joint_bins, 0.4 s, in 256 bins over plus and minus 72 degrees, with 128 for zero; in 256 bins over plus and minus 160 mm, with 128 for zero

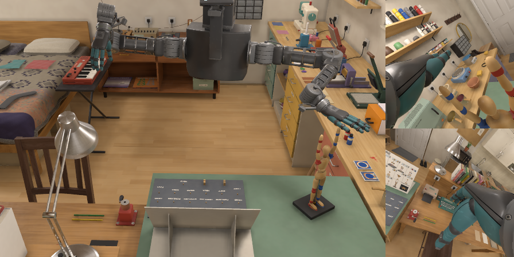R joints 104 79 -64 104 -93 95 -156, 478 -434 609, 0 0 -100, 100 0 0, 96, tips 15 -12 123, 21 106 124, 4 106 125, -13 107 122. L joints 100 89 -106 114 22 -77 86, 526 597 387, 25 41 -88, -56 -67 -48, 29, tips 55 -104 74, 27 -143 97, 4 -153 102, -17 -145 98. Torso joints 763. Base. Camera 1866 242 1186, -84 -17 -52, -20 98 0

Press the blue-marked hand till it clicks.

128 128 128 128 128 128 128 255 128 128 128 128 128 128 128 128 128 128 128 128 133 132 138 149 136 107 123 76 128 128 128 128 128 128 128 128 128 128 128 128 128 128 128 128
